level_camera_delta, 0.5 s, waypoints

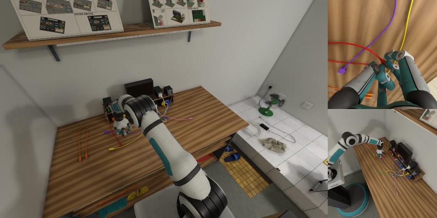R -301 797 591, 3 100 -6, -12 -5 -99, 22, tips 0 28 101, 21 -7 146, 10 10 148, -10 10 148, -22 -7 147. Base. Camera 865, 0 68 73, 100 0 0

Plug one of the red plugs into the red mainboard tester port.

R514481537508565504485t500500500i500500500m492498496r508498497l500500500 B500500500
